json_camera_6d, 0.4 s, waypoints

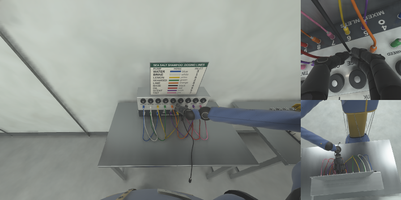R 285 76 955, 3 -10 99, -94 -33 -1, 3, tips 0 -15 176, 15 9 177, -15 10 177. Base. Camera 1745, 0 -73 -68
{"arm": {"position": [0.285, 0.076, 0.955], "rotation": [-0.330, 0.938, 0.106, -0.944, -0.331, -0.005], "gripper": 0.003, "thumb": [0.000, -0.015, 0.176], "index": [0.015, 0.009, 0.177], "middle": [-0.015, 0.010, 0.177]}, "base": [0.000, 0.000, 0.000]}

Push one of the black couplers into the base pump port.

{"arm": {"position": [0.285, 0.067, 0.965], "rotation": [-0.331, 0.937, 0.108, -0.943, -0.332, -0.006], "gripper": 0.000, "thumb": [0.000, -0.011, 0.175], "index": [0.015, 0.008, 0.176], "middle": [-0.015, 0.008, 0.177]}, "base": [0.000, 0.000, 0.000]}
